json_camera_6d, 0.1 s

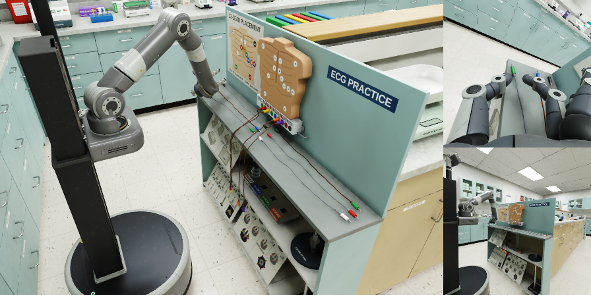R -112 -340 1841, -17 -18 97, 84 -54 5, 21, tips 0 -23 176, 30 124 157, 0 21 178, -30 125 157. Base. Camera 1580, -2 -83 -56
{"arm": {"position": [-0.112, -0.340, 1.841], "rotation": [-0.510, -0.824, -0.247, 0.843, -0.536, 0.048], "gripper": 0.021, "thumb": [0.000, -0.023, 0.176], "index": [0.030, 0.124, 0.157], "middle": [0.000, 0.021, 0.178], "ring": [-0.030, 0.125, 0.157]}, "base": [0.000, 0.000, 0.000]}

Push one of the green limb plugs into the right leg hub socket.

{"arm": {"position": [-0.113, -0.332, 1.845], "rotation": [-0.572, -0.781, -0.250, 0.779, -0.613, 0.134], "gripper": 0.021, "thumb": [0.000, -0.024, 0.176], "index": [0.030, 0.124, 0.157], "middle": [0.000, 0.022, 0.178], "ring": [-0.030, 0.125, 0.157]}, "base": [0.000, 0.000, 0.000]}
